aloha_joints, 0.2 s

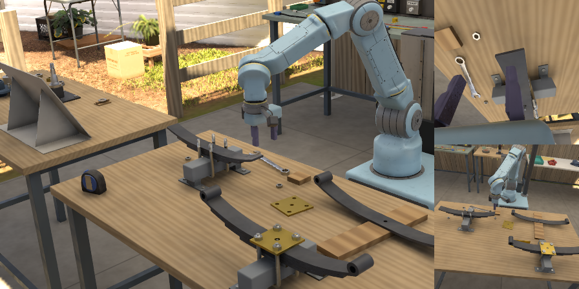R joints -8 26 -30 96 -6 72 46, 545 -112 166, 1 0 -100, 100 -3 1, 56. Torso joints 475. Camera 1645 1115 824, -57 -73 -37, -77 64 -7
[-0.143, 0.446, -0.516, 1.680, -0.102, 1.263, 0.805, 0.78, 0.475]

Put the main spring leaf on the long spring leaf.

[-0.256, 0.406, -0.515, 1.739, -0.110, 1.237, 0.932, 0.78, 0.475]
